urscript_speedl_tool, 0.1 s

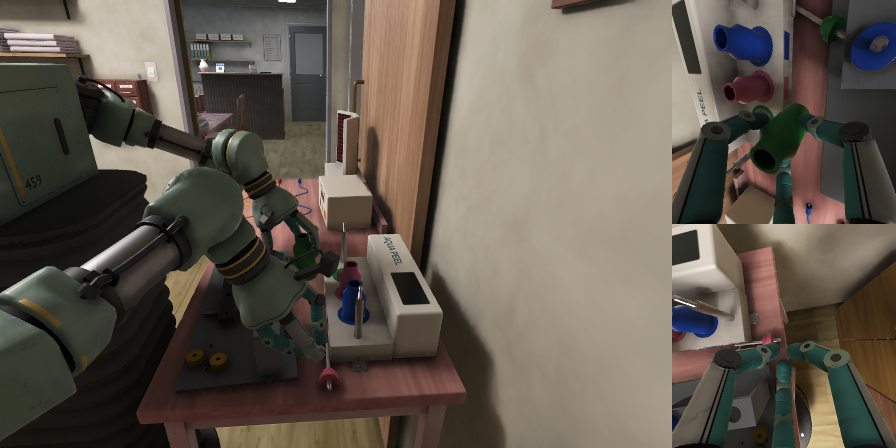R -27 355 368, 48 87 6, -49 33 -81, 10, tips 0 -14 145, 11 6 144, -11 6 144. L -63 360 635, 49 87 -5, -73 38 -57, 40, tips 0 27 146, 24 -14 146, -25 -15 146. Base. Camera 475, 1 42 91, 100 -2 0

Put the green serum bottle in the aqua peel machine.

speedl(in_tool([-0.041, -0.001, 0.111, -0.29, 0.07, 0.66]), a=5) # right
rq_move(220) # right
set_thumb([0.000, 0.000, 0.000]) # right
set_index([0.000, 0.000, 0.000]) # right
set_middle([0.000, 0.000, 0.000]) # right
speedl(in_tool([0.036, -0.147, 0.092, 0.10, -0.18, -0.44]), a=5) # left
rq_move(210) # left
set_thumb([0.000, 0.000, 0.000]) # left
set_index([0.000, 0.000, 0.000]) # left
set_middle([0.006, 0.009, 0.000]) # left
set_base([0.000, 0.000, 0.00])
